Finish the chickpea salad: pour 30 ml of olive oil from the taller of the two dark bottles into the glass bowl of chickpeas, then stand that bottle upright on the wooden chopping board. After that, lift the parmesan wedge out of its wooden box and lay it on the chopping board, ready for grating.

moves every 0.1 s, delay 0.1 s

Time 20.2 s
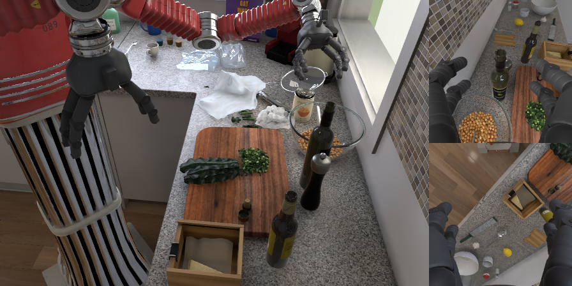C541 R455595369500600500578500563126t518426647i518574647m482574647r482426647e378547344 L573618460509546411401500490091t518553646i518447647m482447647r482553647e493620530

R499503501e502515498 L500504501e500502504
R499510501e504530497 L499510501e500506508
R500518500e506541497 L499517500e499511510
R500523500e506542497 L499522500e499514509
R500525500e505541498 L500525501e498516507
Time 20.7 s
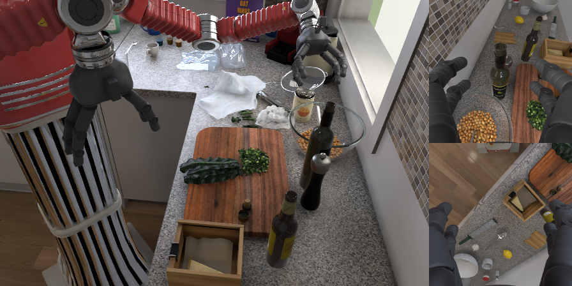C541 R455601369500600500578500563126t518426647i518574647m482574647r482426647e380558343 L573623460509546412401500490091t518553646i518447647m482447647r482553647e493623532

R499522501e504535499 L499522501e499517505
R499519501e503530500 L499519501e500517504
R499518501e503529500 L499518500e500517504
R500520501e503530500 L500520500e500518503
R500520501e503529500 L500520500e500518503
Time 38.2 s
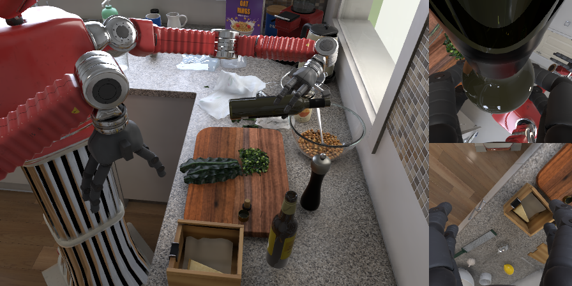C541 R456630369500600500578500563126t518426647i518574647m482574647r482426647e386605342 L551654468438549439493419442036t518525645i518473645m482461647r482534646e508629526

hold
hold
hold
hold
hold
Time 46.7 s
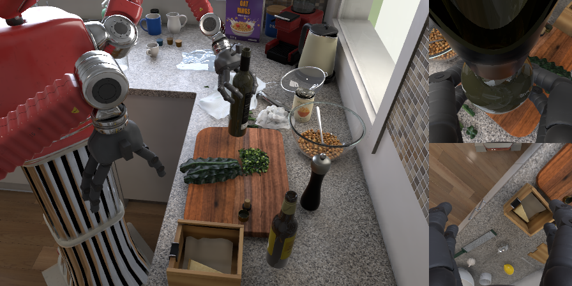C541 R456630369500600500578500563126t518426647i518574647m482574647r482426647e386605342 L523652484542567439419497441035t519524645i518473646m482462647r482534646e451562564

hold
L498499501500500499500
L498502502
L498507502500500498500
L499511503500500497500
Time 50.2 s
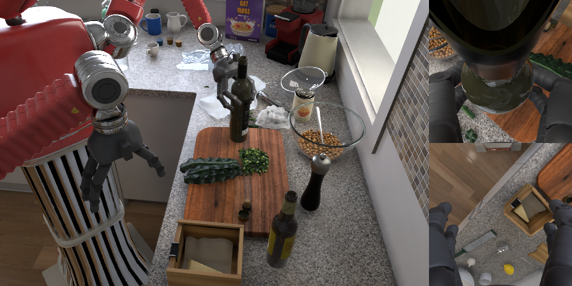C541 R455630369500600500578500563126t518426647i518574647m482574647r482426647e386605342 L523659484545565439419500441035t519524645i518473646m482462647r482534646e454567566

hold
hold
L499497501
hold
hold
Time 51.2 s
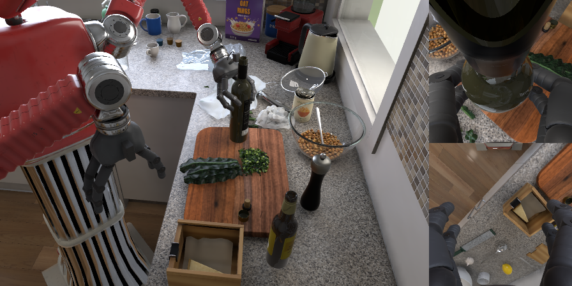C541 R457631369500600499576501565122t518431647i518569647m482569647r482431647e386604343 L523659484545565439419500441038t519526645i518472646m482460647r482535647e454567566

R523522498494487499500t500509500i500490500m500490500r500510500e509486508 Lt500500499i500500499
R527524497493485499500t500507500i500490500m500490500r500510500e511487510 Li500500499m500499500r500500499
R529527496492484498500t500505500i500489500m500489500r500511500e515496512 Lt500503500i500497500m500497500r500503500
R530527497492483498500t500505500i500489500m500489500r500511500e515503513 Lt500512501i500489500m500492500r500508500
R530529497492483498500t500506500i500489500m500489500r500511500 Lt500519502i500483500m500490500r500511501
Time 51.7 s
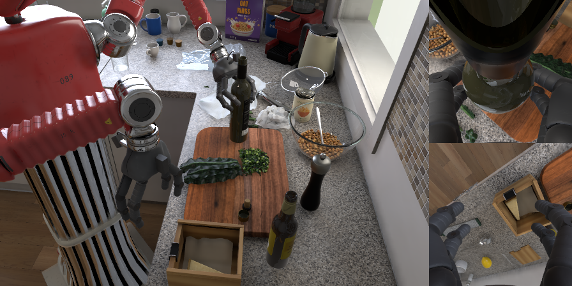C541 R470644367503599488558509581093t518444647i518553647m482553647r482447647e391598347 L523659484544565439419500441044t519529645i518469646m482458647r482538646e454566566

R528525497492484498500t500507500i500489500m500489500r500511500 Lt499522500i500484500m500489499r500511500
R518515498495489499500t500508500i500489500m500489500r500511500 Lt500514500i500487500m500490499r500510500
Rt500508500i500489500m500489500r500511500 Li500492500m500492500r500508500
Rt500509500i500489500m500489500r500511500 Lt500501501m500496500r500504500
R499499501t500509500i500488500m500488500r500512500 Lm500499500r500501500
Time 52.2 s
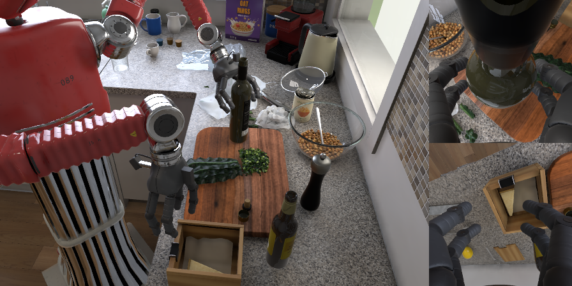C541 R480653366507598480541515590065t518455647i518536647m482536647r482464647e398602353 L523659484544565439419500441087t519552646i518449646m482443647r482553647e454567566

Rt500509500i500488500m500488500r500512500 Lm500502500r500498500
Rt500509500i500489500m500489500r500511500 Lm500502500
Rt500510500i500494500m500494500r500506500 Lm500503500
Rt500511500i500496500m500496500r500504500 Lm500503500
Rt500511500 Lm500503500
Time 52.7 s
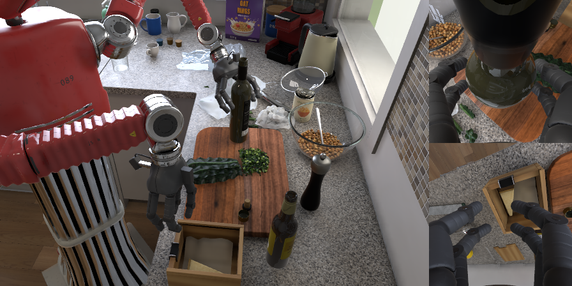C541 R480653366507598480541515590036t518470647i518522647m482522647r482478647e398602353 L523659484544565439419500441088t518552647i518448646m482445646r482552647e454567566

Rt500506500 Lm500503500
Rt500502499i500497499m500497499r500503499
Rt500502500i500499500m500499500r500501500
Rt500502500
Ri500501500m500501500r500499500
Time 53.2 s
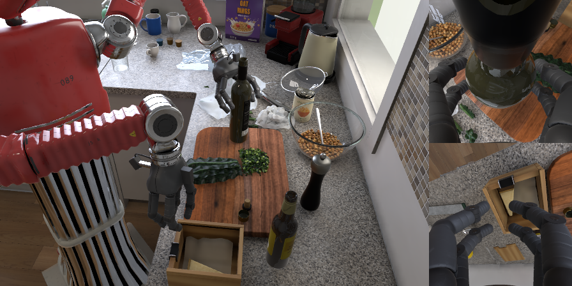C541 R480653366507598480542515590024t518479647i518519647m482519647r482481647e398602353 L523659484544565439419500441088t518552647i518448646m482448646r482552647e454567566

hold
hold
Le502496498
Le504492494
Le508485489
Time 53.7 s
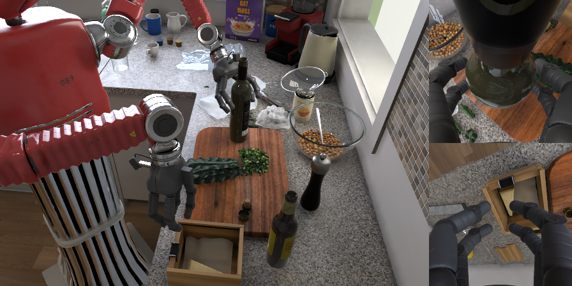C541 R480653366507598480542515590024t518480647i518520647m482520647r482480647e398602353 L523659484545565439419500441088t518552647i518448646m482448646r482552647e454567566

Le513476481
Le518469474
Le520467470
L496498497e520468469
Le517477473
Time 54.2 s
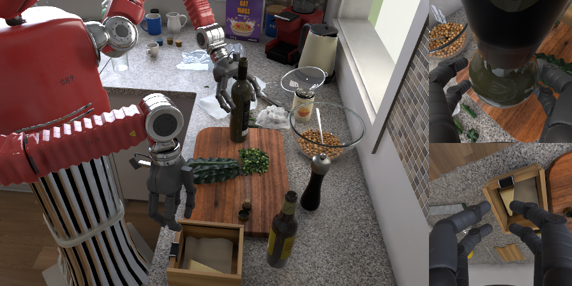C541 R480653366507598480542515590024t518480647i518520647m482520647r482480647e398602353 L523659484545565439419500441088t518552647i518448646m482448646r482552647e458558559

Le514482476
Le515484476
Le515485475
Le515486474
Le515487473
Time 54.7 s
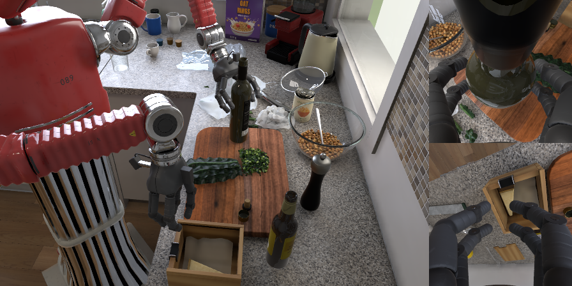C541 R480653366507598480542515590024t518480647i518520647m482520647r482480647e398602353 L523659484544565439419500441088t518552647i518448646m482448646r482552647e466548545

Le515489473
R507506499498496499500 L499500502e512493479
R519518498495489499500 L497500505e505498491
R528526498493485499500 L493500511e498499500
R530527498492483499500e517518519 L487500519e493498503
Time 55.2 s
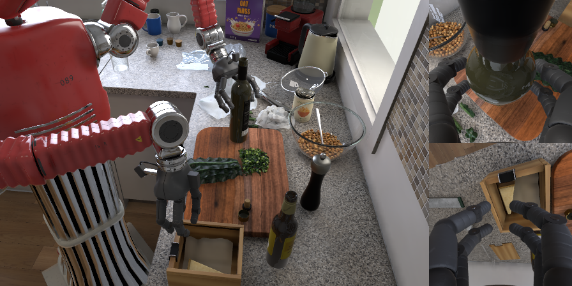C541 R485658365510597477533519593024t518480647i518520647m482520647r482480647e399603354 L522659485544565439419500441088t518552647i518448646m482448646r482552647e472543534

R527525497492484499500 L481500525e491497503
R522521497494486499500 L478499529e491496502
R516514498495490499500 L477500531e497496497
R509508500497495499500 L478502530e501498496
R505504501499498499500 L482502524e501500499
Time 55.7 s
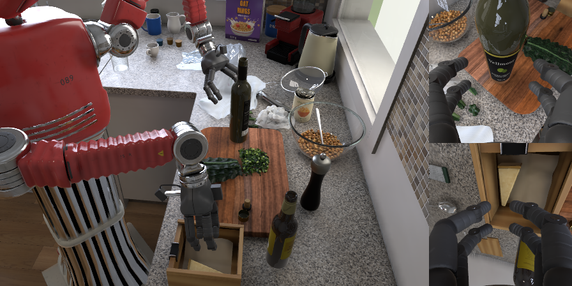C541 R497669363516594470511529595024t518480647i518520647m482520647r482480647e407610363 L512660499545565439419500441088t518552647i518448646m482448646r482552647e468541535

L488500516e500501501
R500498500 L494499508
hold
hold
hold
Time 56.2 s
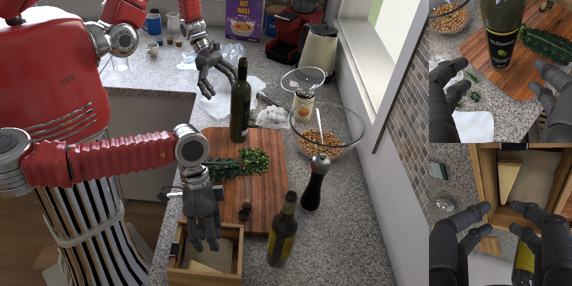C541 R497670363517594469511529595024t518480647i518520647m482520647r482480647e407611364 L508660505545565439419500441088t518552647i518448646m482448646r482552647e468541535

hold
L500499500
R499497501 L501500500
hold
hold
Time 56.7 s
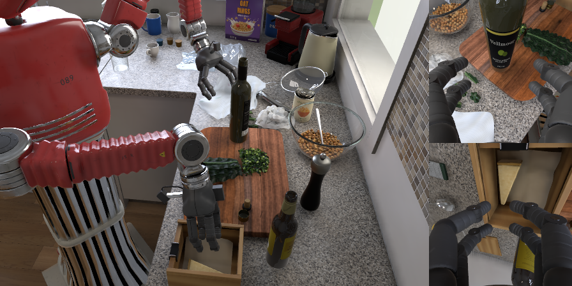C541 R497670363517594469511529595024t518480647i518520647m482520647r482480647e407610363 L508661505544565439419500441088t518552647i518448646m482448646r482552647e468541535

L500499501
hold
hold
hold
hold
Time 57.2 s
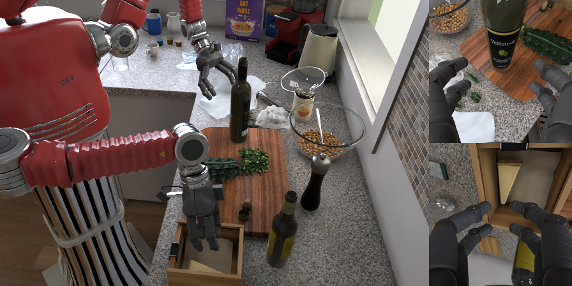C541 R497670363517594469511529595024t518480647i518520647m482520647r482480647e407610363 L508661505544565439419500441088t518552647i518448646m482448646r482552647e469541535

hold
hold
hold
hold
hold
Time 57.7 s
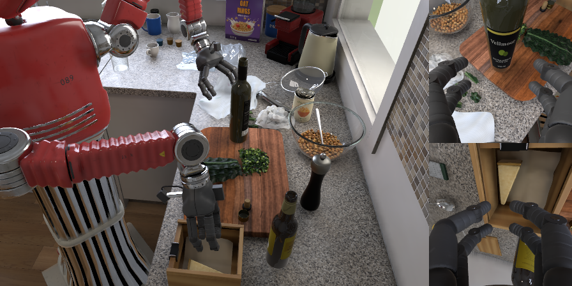C541 R497670363517594469511529595024t518480647i518520647m482520647r482480647e407610363 L508661505544565439419500441088t518552647i518448646m482448646r482552647e469541535

hold
hold
hold
hold
hold
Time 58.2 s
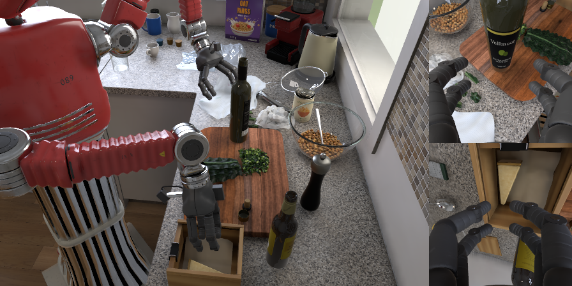C541 R497670363517594469511529595024t518480647i518520647m482520647r482480647e407610363 L508661505544565439419500441088t518552647i518448646m482448646r482552647e469541535

hold
hold
hold
hold
hold
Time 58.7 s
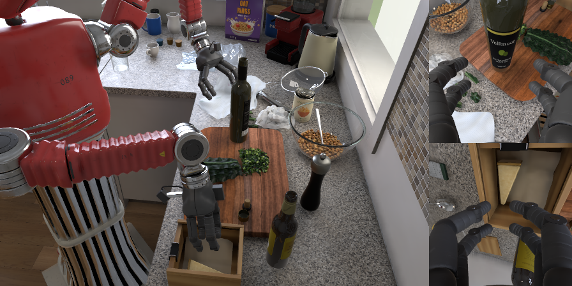C541 R497670363517594469511529595024t518480647i518520647m482520647r482480647e407610363 L508661505544565439419500441088t518552647i518448646m482448646r482552647e469541535

hold
R500504500
R500510500501499500500
R500522501502499500500
R500530500502500499500
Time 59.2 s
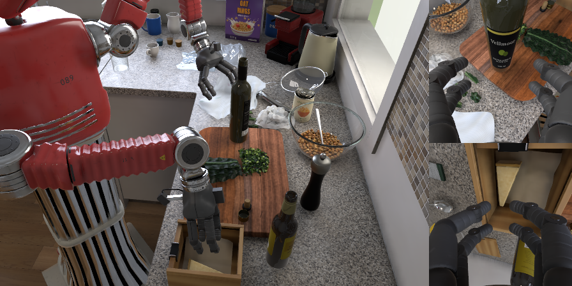C541 R497673363518594470510528595024t518480647i518520647m482520647r482480647e407612363 L508661505544565439419500441088t518552647i518448646m482448646r482552647e469541535

R500535501
R500533500501500500500
R500528501
R500521501
R500512501
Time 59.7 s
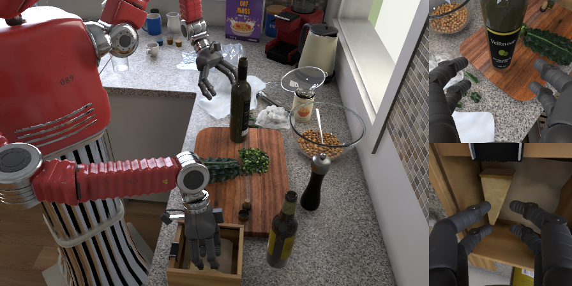C541 R498690363517595472510526596024t518480647i518520647m482520647r482480647e407621365 L508661505544565439419500441088t518552647i518448646m482448646r482552647e469541535

R499505500
hold
hold
hold
R500500500
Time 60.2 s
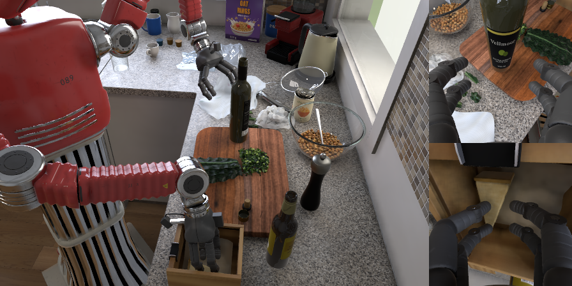C541 R498692363518594472510526596024t518480647i518520647m482520647r482480647e407623366 L508661505544565439419500441088t518552647i518448646m482448646r482552647e469541535

R500502499
R501503499
R501504499
hold
R500504500
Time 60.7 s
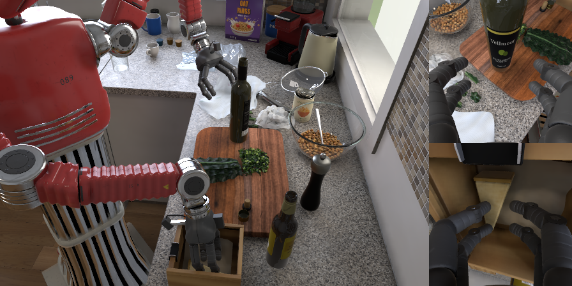C541 R498693363518594472510527596025t518480647i518520647m482520647r482480647e408624367 L508661505544565439419500441088t518552647i518448646m482448646r482552647e469541535

R500504500502500499500
R500504501504500499500
R499503502506500499500
R500503503508500499500
R500504503510500499500
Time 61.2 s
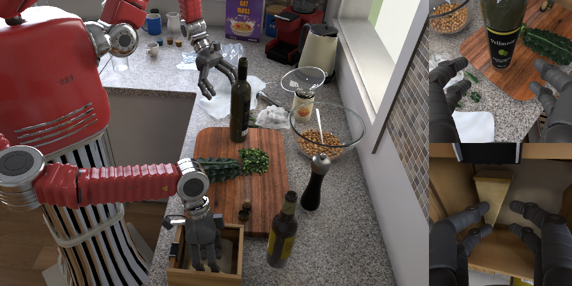C541 R498692363518595476510522597026t518478647i518520647m482520647r482480647e407624366 L508661505544565439419500441088t518552647i518448646m482448646r482552647e469541535

R500504503511500499500t501503500
R500505503510500499500
R500505503510500499500
R500505504510500498500
R499505503510500498500t500495503
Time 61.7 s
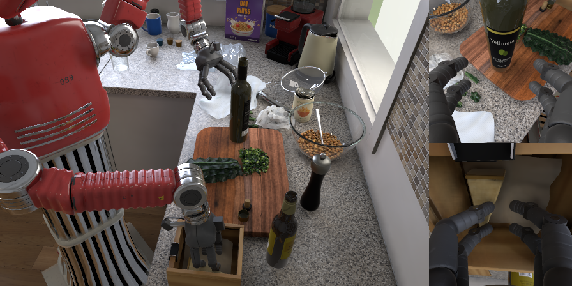C541 R499692365519598492510506599018t519486644i518520647m482520647r482480647e406625365 L508661505545565439419500441088t518552647i518448646m482448646r482552647e469541535

R500505503510500498500t500493503
R499505502510500499500t500490504
R500504502509500499500t500489505
R500504502508500499500t500488505
R500502501t500494502
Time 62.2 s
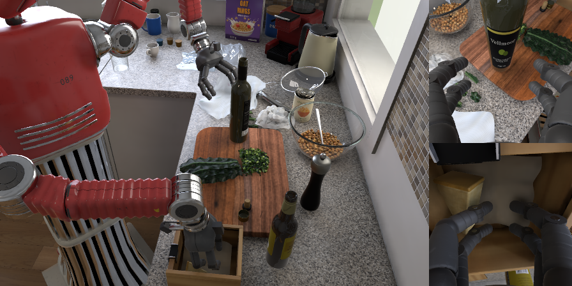C541 R499693367521598507511491599025t518479648i518520647m482520647r482480647e405627364 L508661505544565439419500441088t518552647i518448646m482448646r482552647e469541535

R499498502502500499500t500501499
R499498501
Rt500502499
hold
R500494500t500498499i500503500m500503500r500497500
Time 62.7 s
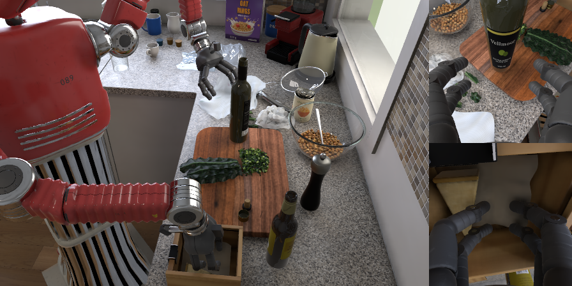C541 R499693368522597510510487599025t518479647i518520647m482520647r482480647e404629363 L508661505544565439419500441088t518552647i518448646m482448646r482552647e469541535

R500485501t500494500i500506500m500506500r500494500
R501482500499500500500t500495500i500506500
R502489499496500500500
R503497497492500501500
R505498497488500502500
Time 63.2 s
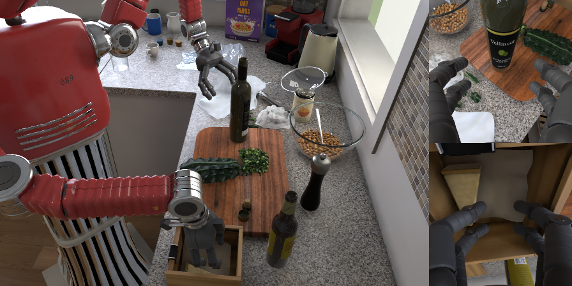C541 R499688367522597506510491599036t518474647i518526647m482526647r482474647e404626363 L508661505544565439419500441088t518552647i518448646m482448646r482552647e469541535

R507498496485501502500
R507499496485501501500
R506499496487500501500
R504498497489500501500
R503499498493500501500
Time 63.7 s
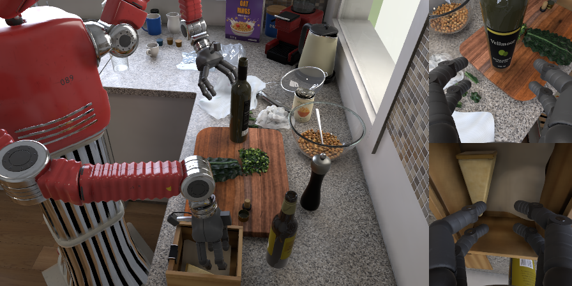C541 R502688364519597483511515598037t518474647i518526647m482526647r482474647e409623369 L508661505544565439419500441088t518552647i518448646m482448646r482552647e469541535

R501499500497500500500
hold
hold
hold
R500496501500501500500t500497500i500503500m500503500r500497500
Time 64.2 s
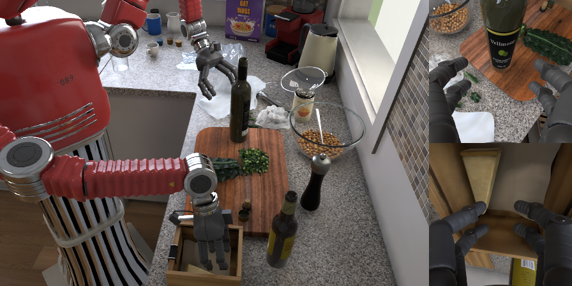C541 R503688364519596479511519597037t518474647i518526647m482526647r482474647e411622371 L508661505544565439419500441088t518552647i518448646m482448646r482552647e469541535

R500491501500502500500t500494500i500506500m500507500r500493500
R500483502500505500500t500491500i500509500m500509500r500491500
R499478503501508499500t500489500i500511500m500511500r500489500
R498478502501511499500t500489500i500512500m500511500r500489500
R496483499502514499500t500489500i500512500m500512500r500488500
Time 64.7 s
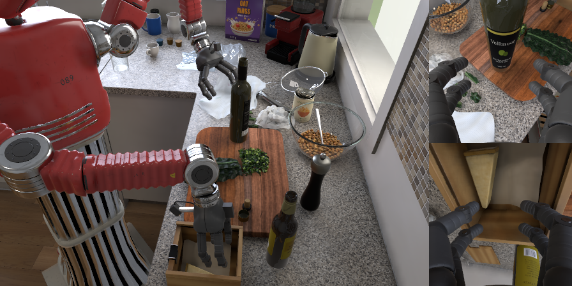C541 R503681365518596478520519596058t518463647i518537647m482537647r482463647e411619371 L508661505544565439419500441088t518552647i518448646m482448646r482552647e469541535

R496488497502517498500t500489500i500512500m500512500r500488500
R495493495502518498500t500489500i500511500m500512500r500488500
R494496495502519498500t500489500i500511500m500512500r500488500
R494496494502519499500t500489500i500511500m500511500r500489500e500496500
R495496495502518499500t500491499i500510499m500509499r500491499e500495501
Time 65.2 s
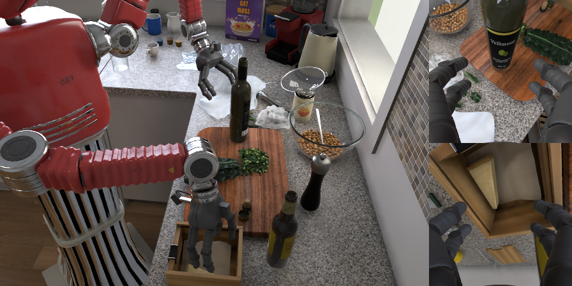C541 R500677362513596477549514586093t518445647i518554647m482555647r482445647e411617370 L508661505544565439419500441088t518552647i518448646m482448646r482552647e469541535

R495496495502518498500
R494496495502518498500
R493496494502519498500i500501500
R494496494502518499500m500501500r500499500
R495497495502518499500
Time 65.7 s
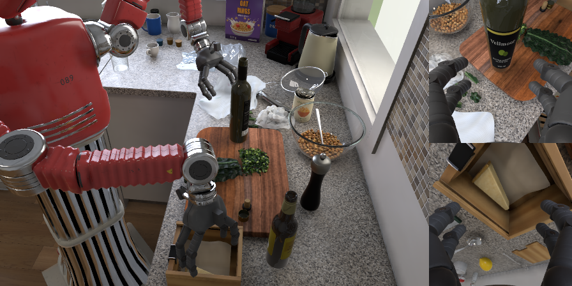C541 R497676359509597476575509566108t518438646i518562646m482562646r482438646e410616369 L508661505544565439419500441088t518552647i518448646m482448646r482552647e469541535

R496497497502518498500
R497498497502519498500
R498499498502518499500
R499500500502518499500
R500500501501518498500
